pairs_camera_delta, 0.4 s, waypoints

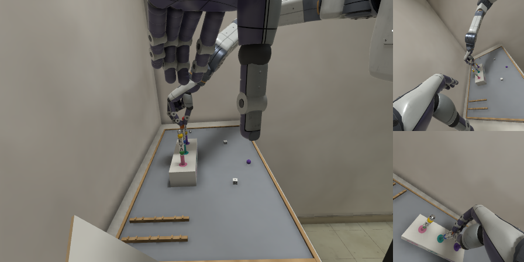R -48 -32 649, 7 92 39, -99 3 10, 2, tips 13 38 124, 23 50 124, 7 59 126, -10 41 57, -22 41 51. L 19 -38 199, -4 80 60, 41 56 -72, 96, tips 15 12 123, 21 -106 124, 4 -106 125, -13 -107 122, -28 -104 102. Base. Camera 408, -7 -92 -39

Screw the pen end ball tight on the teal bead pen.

R: position x=-1 y=+0 z=+0 rotation rx=+1.3 ry=+19.7 rz=+8.5 grip=-2 thumb thumb_x=+5 thumb_y=+14 thumb_z=-5 index index_x=+0 index_y=-1 index_z=-1 middle middle_x=+0 middle_y=-11 middle_z=-5 ring ring_x=+0 ring_y=+2 ring_z=-1 little little_x=+0 little_y=+0 little_z=-1 | L: position x=+0 y=+0 z=+0 | base forward=+0 left=+0 turn_left=+0.0
